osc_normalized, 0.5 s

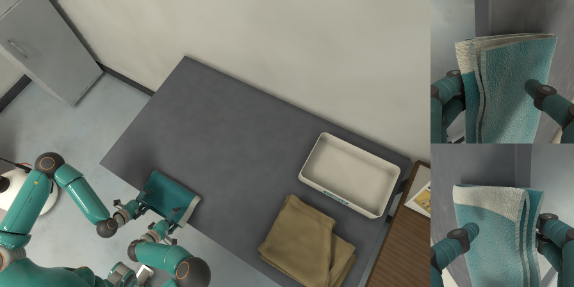R 491 -89 22, 71 -1 -70, -70 1 -71, 47, tips 0 -35 145, 12 29 147, -12 29 147. L 489 62 22, 70 1 -71, 71 0 70, 46, tips 0 34 145, 12 -29 147, -12 -29 147. Base. Camera 499 -410 1170, 28 29 -92, 53 -84 -10

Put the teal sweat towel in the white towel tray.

[-0.024, 0.000, 0.054, 0.000, 0.000, 0.000, 0.53, 0.000, 0.045, 0.000, 0.000, -0.043, 0.000, 0.000, -0.043, 0.000, -0.020, 0.000, 0.055, 0.000, 0.000, 0.000, 0.54, 0.000, -0.045, 0.000, 0.000, 0.043, 0.000, 0.000, 0.043, 0.000, 0.000, 0.000, 0.000]
